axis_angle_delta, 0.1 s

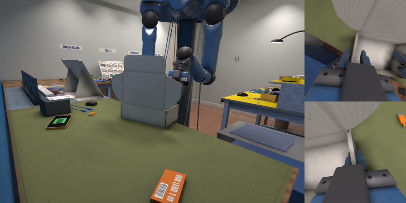R 514 -83 29, 52 0 -85, -1 -100 0, 14. L 484 142 122, 50 0 -87, 0 -100 1, 35. Base. Camera 1169 379 272, -87 -44 -23, -46 89 4

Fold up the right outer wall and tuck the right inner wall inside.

right position: 2.4 -1.0 0.2; rotation: -0.26 -0.65 -0.71 0.7; gripper: 1.0
left position: 2.4 -0.9 0.0
base: 0.0 0.0 0.0
